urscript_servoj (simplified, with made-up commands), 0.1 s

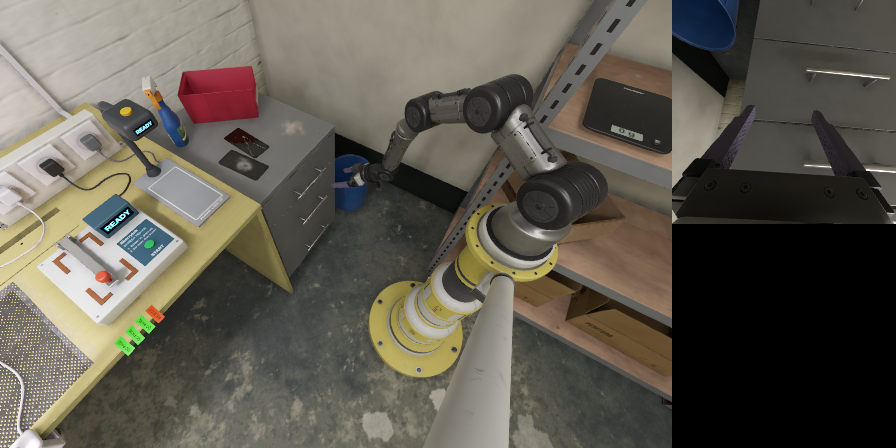R joints 16 73 46 50 -34 -41 7, 568 -68 179, 75 17 -64, -23 97 0, 80. Camera 49 453 1044, 37 -36 -86, -69 -72 0
servoj([0.2732, 1.2677, 0.8115, 0.8813, -0.5930, -0.7172, 0.1283])
rq_move(0)

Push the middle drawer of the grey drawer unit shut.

halt
